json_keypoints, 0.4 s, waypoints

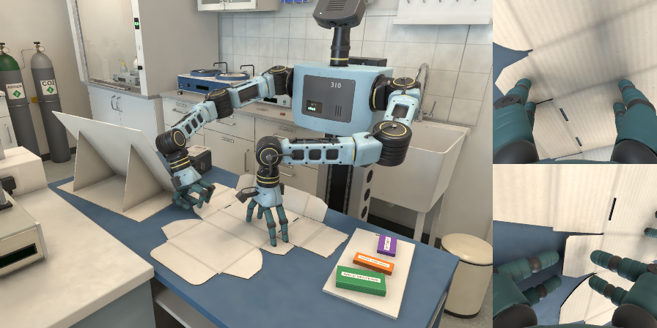R 593 -133 889, -9 42 -90, -18 89 43, 34, tips 19 -25 110, 19 25 109, -19 25 109, -19 -25 110. L 543 87 894, 0 0 -100, -33 -94 0, 112, tips 18 66 131, 19 -66 131, -19 -66 131, -19 66 131. Base. Camera 1176 582 1407, -69 -62 -38, -67 74 1
{"right": {"points": [603.6, -183.2, 997.1, 598.1, -157.0, 877.1, 588.5, -109.1, 900.2], "thumb": [18.6, -25.2, 109.6], "index": [18.6, 25.0, 109.3], "middle": [-18.6, 25.0, 109.3], "ring": [-18.6, -24.9, 109.7]}, "left": {"points": [542.3, 87.4, 1014.4, 521.1, 25.1, 894.4, 564.6, 149.5, 894.5], "thumb": [18.4, 65.9, 131.1], "index": [18.6, -66.3, 131.3], "middle": [-18.6, -66.1, 131.4], "ring": [-18.6, 65.7, 131.3]}, "base": [0.0, 0.0, 0.000]}

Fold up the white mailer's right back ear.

{"right": {"points": [605.4, -160.1, 992.2, 600.6, -133.8, 872.1, 592.7, -85.5, 895.1], "thumb": [18.6, -25.3, 109.7], "index": [18.6, 25.1, 109.4], "middle": [-18.6, 24.9, 109.1], "ring": [-18.6, -24.9, 110.3]}, "left": {"points": [541.9, 87.3, 1002.9, 521.4, 30.4, 883.0, 562.2, 144.2, 882.9], "thumb": [18.5, 64.8, 132.1], "index": [18.6, -59.9, 133.2], "middle": [-18.6, -58.4, 134.1], "ring": [-18.6, 60.1, 133.9]}, "base": [0.0, 0.1, 0.000]}
